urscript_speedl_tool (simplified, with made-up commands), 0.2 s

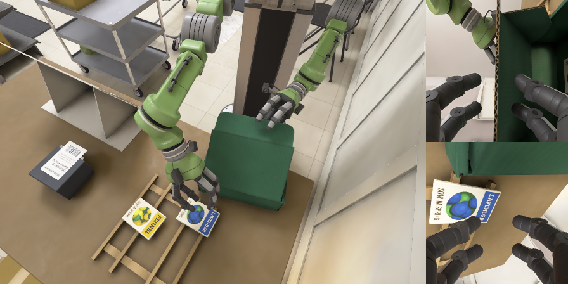R -27 574 188, 36 81 -47, 91 -42 -3, 35, tips 19 -25 147, 18 25 147, -18 25 146, -18 -25 147. L 141 502 373, -66 6 -74, 2 100 7, 35, tips 19 26 147, 18 -25 147, -18 -26 147, -18 26 147. Base. Camera 1460, 0 84 54, 100 0 0

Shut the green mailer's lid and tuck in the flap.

right: speedl(in_tool([0.000, 0.000, 0.000, 0.00, 0.00, 0.00]), a=5)
right: rq_move(185)
right: set_thumb([0.000, 0.000, 0.000])
right: set_index([0.000, 0.000, 0.000])
right: set_middle([0.000, 0.000, 0.000])
right: set_ring([0.000, 0.000, 0.000])
left: speedl(in_tool([0.008, -0.013, -0.027, -0.12, 0.05, -0.08]), a=5)
left: rq_move(176)
left: set_thumb([0.000, 0.007, 0.000])
left: set_index([0.000, -0.011, 0.000])
left: set_middle([0.000, -0.005, 0.000])
left: set_ring([0.000, 0.005, 0.000])
set_base([0.000, 0.000, 0.00])
